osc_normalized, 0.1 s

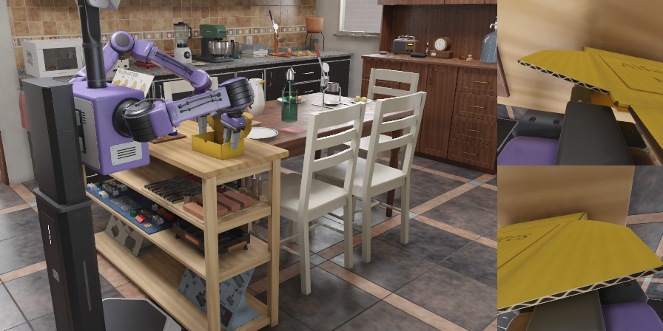R 535 -87 55, 0 19 -98, 0 -98 -19, 35. L 535 90 77, 1 0 -100, 0 -100 0, 0. Base. Camera -640 -1480 571, 64 70 -32, 74 -68 -1

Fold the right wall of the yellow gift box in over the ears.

[-0.002, -0.001, -0.040, -0.056, -0.004, 0.000, 0.33, 0.000, 0.000, 0.000, 0.000, 0.000, 0.000, 1.00, 0.000, 0.000, 0.000]
